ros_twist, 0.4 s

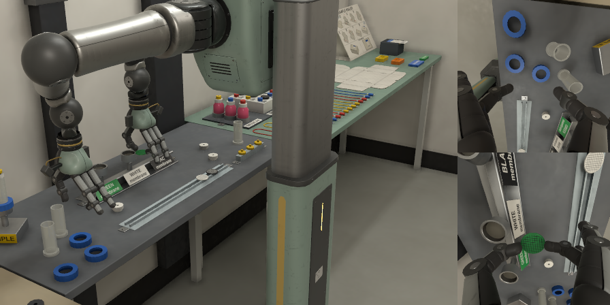R 427 23 117, 0 0 -100, -100 1 0, 33, tips 0 -27 129, 23 79 145, 0 23 130, -23 79 145. L 315 399 137, 0 0 -100, 100 1 0, 66, tips 0 42 141, 23 -103 129, 0 -41 142, -23 -100 132. Base. Camera -738 1305 806, 51 -77 -38, -84 -55 -1

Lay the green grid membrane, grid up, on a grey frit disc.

right_twist: {linear: {x: 0.114, y: 0.189, z: 0.026}, angular: {x: 0.00, y: 0.00, z: 0.00}}
right_gripper: {position: 0.018}
right_thumb: {thumb_x: 0.000, thumb_y: 0.000, thumb_z: 0.000}
right_index: {index_x: 0.000, index_y: 0.000, index_z: 0.000}
right_middle: {middle_x: 0.000, middle_y: 0.000, middle_z: 0.000}
right_ring: {ring_x: 0.000, ring_y: 0.000, ring_z: 0.000}
left_twist: {linear: {x: 0.000, y: 0.000, z: 0.000}, angular: {x: 0.00, y: 0.00, z: 0.00}}
left_gripper: {position: 0.066}
left_thumb: {thumb_x: 0.000, thumb_y: 0.000, thumb_z: 0.000}
left_index: {index_x: 0.000, index_y: 0.000, index_z: 0.000}
left_middle: {middle_x: 0.000, middle_y: 0.000, middle_z: 0.000}
left_ring: {ring_x: 0.000, ring_y: 0.000, ring_z: 0.000}
cmd_vel: {linear: {x: 0.000, y: 0.000}, angular: {z: 0.000}}
